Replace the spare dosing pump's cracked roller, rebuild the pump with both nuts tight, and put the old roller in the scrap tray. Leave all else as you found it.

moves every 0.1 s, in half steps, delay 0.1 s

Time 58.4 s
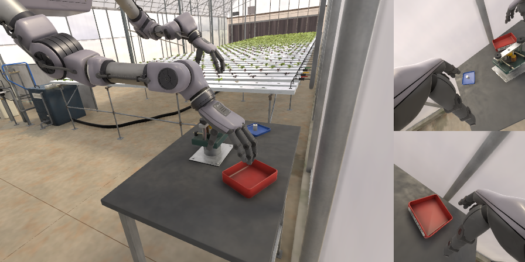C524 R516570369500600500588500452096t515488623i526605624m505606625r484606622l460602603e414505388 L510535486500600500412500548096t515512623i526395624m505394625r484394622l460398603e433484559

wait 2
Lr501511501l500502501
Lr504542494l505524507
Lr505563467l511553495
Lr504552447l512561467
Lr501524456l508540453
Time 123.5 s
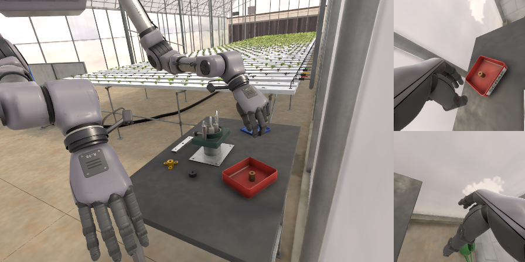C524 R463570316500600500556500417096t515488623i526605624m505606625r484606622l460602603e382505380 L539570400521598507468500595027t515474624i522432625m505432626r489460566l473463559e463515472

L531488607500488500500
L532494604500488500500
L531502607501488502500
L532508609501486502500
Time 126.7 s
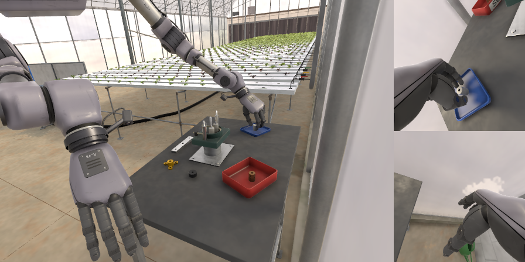C524 R463570316500600500556500417096t515488623i526605624m505606625r484606622l460602603e382505380 L557596466518598512445500584027t515474624i522432625m505432626r489460566l473463559e474502503

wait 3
Lt500497500i500502500m500504499
Lt500494500i499506500m500506499
L500500500500498500500t500491500i499509500m500505500
Lt500496500i500504500m500504500
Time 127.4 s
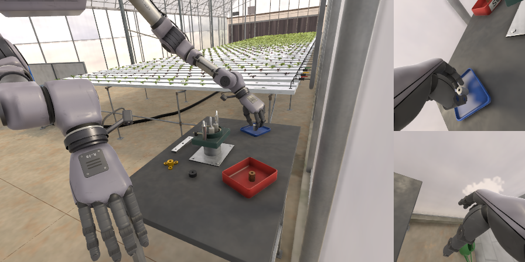C524 R463570316500600500556500417096t515488623i526605624m505606625r484606622l460602603e382505380 L557596466518598512445500583020t515471624i522436625m505436625r489460566l473463559e474502502

Lt500497500i500504500m500504500
L500500500499498498500t501501500i500501500m500502500
L501496502496482498500t501496499i500502499r500500499
L499490503494464497500t501491498i500503499m500502499r500500497l500500498
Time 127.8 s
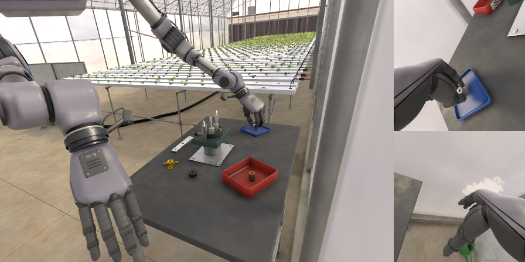C524 R463570316500600500556500417096t515488623i526605624m505606625r484606622l460602603e382505380 L558596466519598512443501582014t515468624i522440625m505439625r489460566l473463559e473502503

L498488501490454494500t501489497i500505499m500503498
L499488498489452493500m500504498r500500497l500500497
L499488498490454494500t501491497i499506498m500506498r500500497
L499486498490454494500l500500498
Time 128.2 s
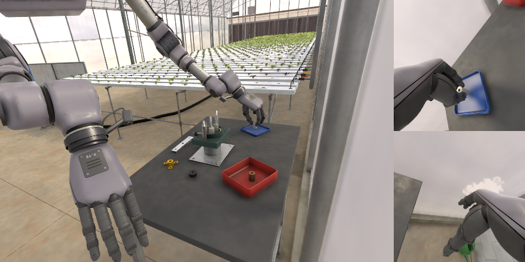C524 R463570316500600500556500417096t515488623i526605624m505606625r484606622l460602603e382505380 L557593466518598512420508559011t515465624i522440625m505439625r489460563l473463557e467506503

L499474498491462493500t500491497r500500497l500500498
L495458496492478495500r500500497l500500498
L489442493495502499500
L480432486499524503500t501490497r500499497l500499498
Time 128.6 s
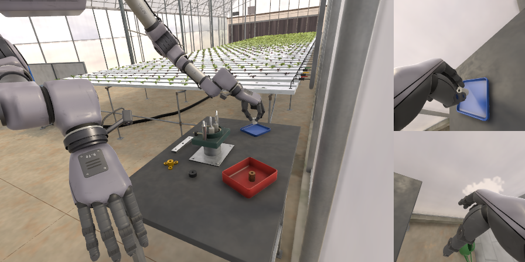C524 R463570316500600500556500417096t515488623i526605624m505606625r484606622l460602603e382505380 L556586465518598510409513540011t514466624i521441625m505439625r489460559l473463555e464505507

L465428476502536503500
L453428467501540502500
L439432460499538503500r500499499l500499498
L434438455498534504500
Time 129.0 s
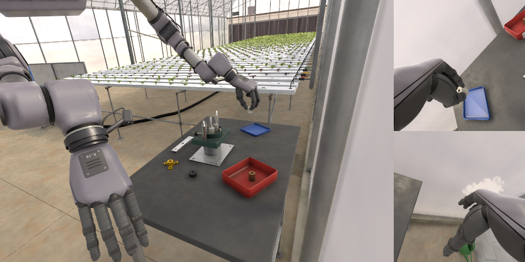C524 R463570316500600500556500417096t515488623i526605624m505606625r484606622l460602603e382505380 L548571460519598506422512561011t514466624i521441625m505439625r488459557l473462553e467493522

L432444452497536502500
L430452453498540501500
L430460453498542501500r500499499l500499499
L433466454498538501500
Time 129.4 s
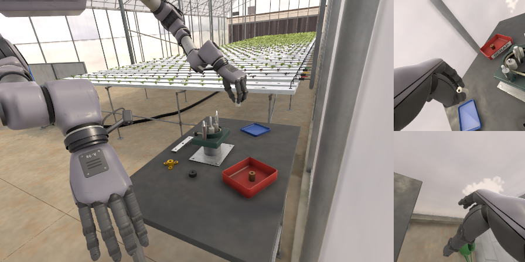C524 R463570316500600500556500417096t515488623i526605624m505606625r484606622l460602603e382505380 L533560449519598500441512580011t514466624i521441625m505439625r488458556l472461551e472479530

L442474460498526501500
L453482467497514499500
L449484465497520499500
L442484460502536499500
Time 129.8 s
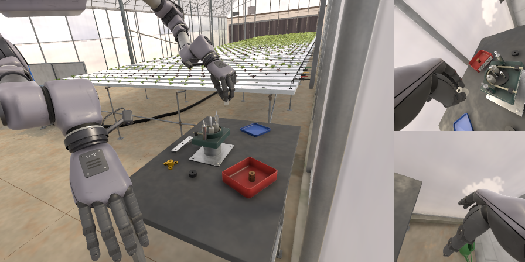C524 R463570316500600500556500417096t515488623i526605624m505606625r484606622l460602603e382505380 L521555441519598495457513589011t514466624i521441625m505439625r488457555l472460550e473476532

L447488462507556496500
L456494468510572494500
L465496472513580495500
L469498474513578495500
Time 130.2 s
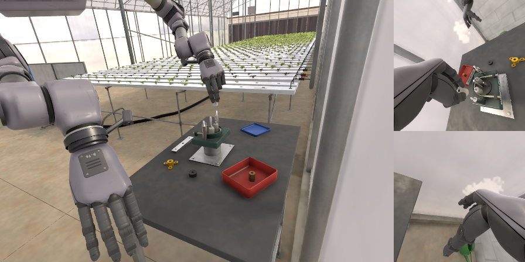C524 R463570316500600500556500417096t515488623i526605624m505606625r484606622l460602603e382505380 L510553433520598492499509600011t514466624i521441625m505439625r488457555l472460550e475475531

L468504477511568496500
L466508478509556495500
L473518481505538497500
L483530487502520499500
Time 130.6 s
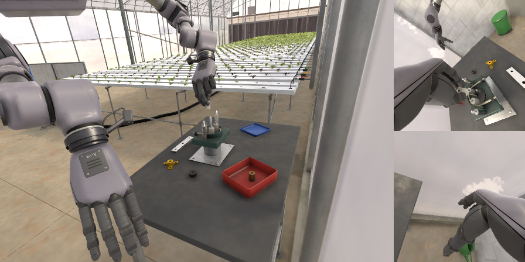C524 R463570316500600500556500417096t515488623i526605624m505606625r484606622l460602603e382505380 L503554428520597490543501590011t514466624i521441625m505439625r488457555l472460550e480477526

L490536492
L496532498
L500522500
L501510502
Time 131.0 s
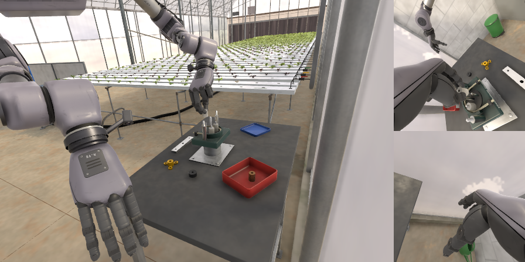C524 R463570316500600500556500417096t515488623i526605624m505606625r484606622l460602603e382505380 L502561427519598489548500588011t514466624i521441625m505439625r488457555l472460550e472490522

hold
L500500500
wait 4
L498508501497500502500
L499516503494500501500
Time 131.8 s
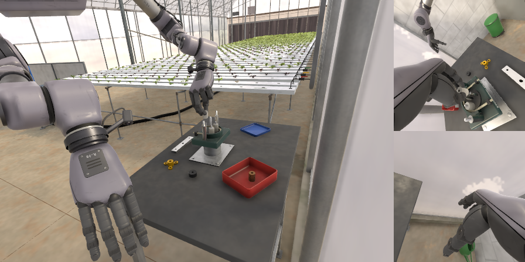C524 R463570316500600500556500417096t515488623i526605624m505606625r484606622l460602603e382505380 L502561427519598489548500588011t514466624i521441625m505439625r488457555l472460550e471491521

L499520503
L498518501
L499516498
L502514499
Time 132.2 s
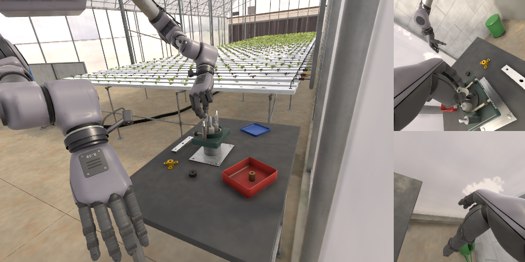C524 R463570316500600500556500417096t515488623i526605624m505606625r484606622l460602603e382505380 L501565427519597487548503588011t514466624i521441625m505439625r488457555l472460550e469493521

L500518500
L500524500
L500528500
L500528500
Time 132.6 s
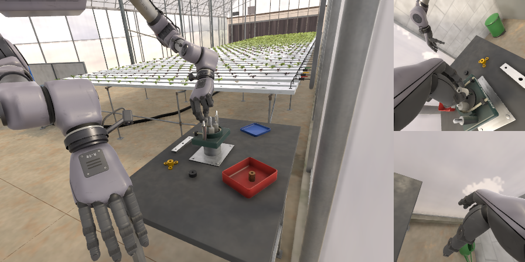C524 R463570316500600500556500417096t515488623i526605624m505606625r484606622l460602603e382505380 L501569427519597487548503588011t514466624i521441625m505439625r488457555l472460550e466497519

L500526500
L498522501
hold
L500504500
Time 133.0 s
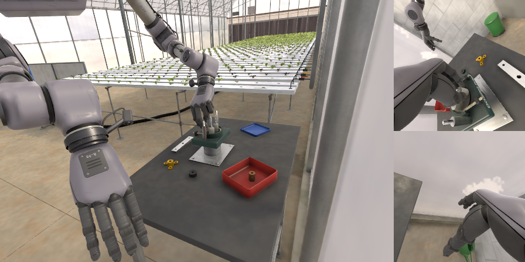C524 R463570316500600500556500417096t515488623i526605624m505606625r484606622l460602603e382505380 L501575427519597486548503588011t514466624i521441625m505439625r488457555l472460550e463501516

Lt502490497i500504499m500506497
hold
hold
Lt501495499i500502500m500503499
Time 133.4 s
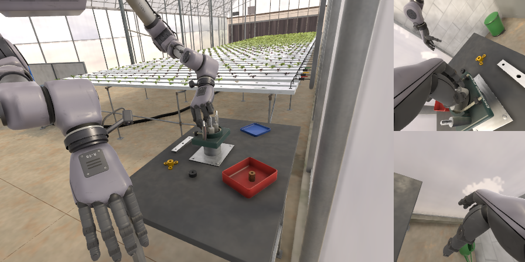C524 R463570316500600500556500417096t515488623i526605624m505606625r484606622l460602603e382505380 L501575427519597487548503588011t515466624i521441625m505440625r488457555l472460550e462501515

Lt499500500i500500499m500500501
Lt500501500i500499500m500499500
hold
Lt500501500i500499500m500499500
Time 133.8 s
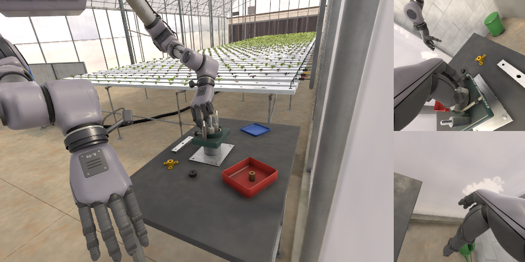C524 R463570316500600500556500417096t515488623i526605624m505606625r484606622l460602603e382505380 L501575427519597487548503588013t514467624i522440625m505439626r488457555l472460550e462501516

Lt500501500i500499500m500499500
Lt500505500i500495500m500494500r500500501
L502498499t500506500i501494500r500502505l500501504
L500486500i501494500r500501505l501502506
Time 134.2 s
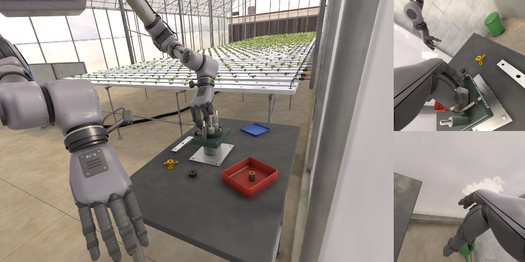C524 R463570316500600500556500417096t515488623i526605624m505606625r484606622l460602603e382505380 L501575427519597487548503588017t514469624i522438625m505436625r488457555l472460550e462501515

L500472500r500501505l501502507
L501456502t501501500r500501505
L500444500r500501505l500500503
L500438500r500501504l500500502
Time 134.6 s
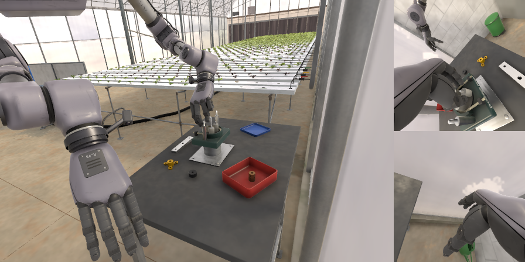C524 R463570316500600500556500417096t515488623i526605624m505606625r484606622l460602603e382505380 L501570427519597487548503588027t514474624i522433625m505432625r488459562l473462557e465497518

L499444498499498503500
L489458493499496503500
L477478485500494504500
L462502479501490506500
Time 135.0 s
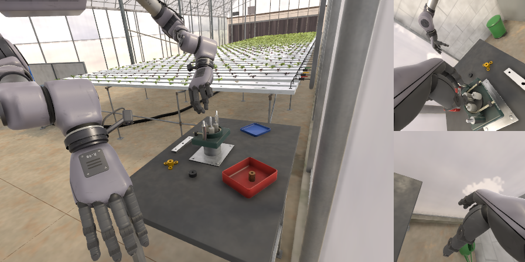C524 R464570316500600500556500417096t515488623i526605624m505606625r484606622l460602603e382505380 L501558426518597487547503588027t515474624i522432625m505432625r489460565l473462559e473487523

L452520470501484506500
L438538462502476511500
L433552461504470514500
L431564457505464516500
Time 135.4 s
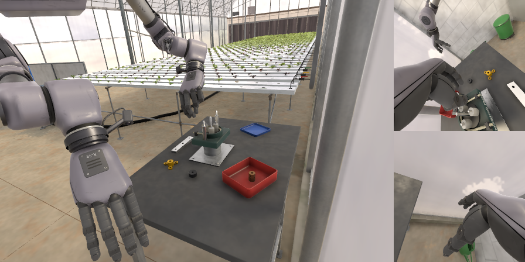C524 R463570316500600500556500417096t515488623i526605624m505606625r484606622l460602603e382505380 L491562421514598490536505593027t515474624i522432625m505432625r489460566l473462559e457502518

L431570457506462515500
L434572460508464514500
L441568463507470512500
L456560473504478507500
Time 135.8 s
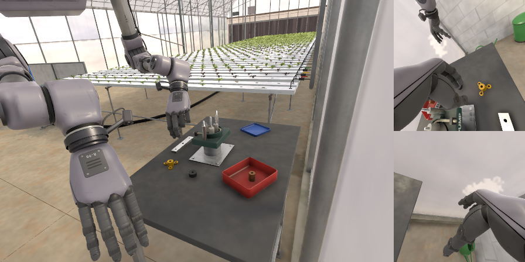C524 R463570316500600500556500417096t515488623i526605624m505606625r484606622l460602603e382505380 L476576412504600497509503600027t515474624i522432625m505432625r489460566l473462559e428517499

L468552482505484504500
L482540490504490502500
L492526495
L498514501
